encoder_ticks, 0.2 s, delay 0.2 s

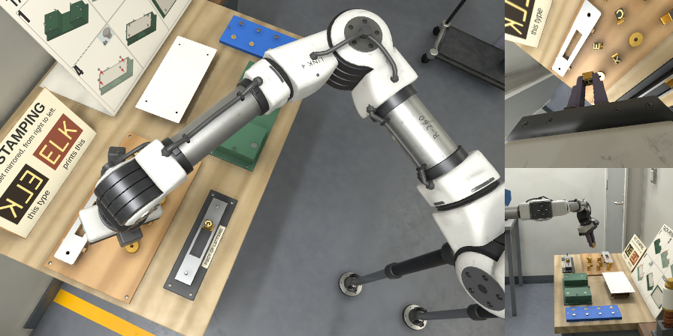R joints 37 100 -96 103 85 -72 -73, 789 142 100, 28 7 -96, -60 -77 -23, 15. Torso joints 619. Base. Camera 566 232 771, 8 -41 -91, -91 -40 10
2464,3186,957,3219,3015,1230,1222,15,619,0,0,2048

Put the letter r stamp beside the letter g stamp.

2595,3187,967,3453,2889,1247,1635,0,622,0,0,2048
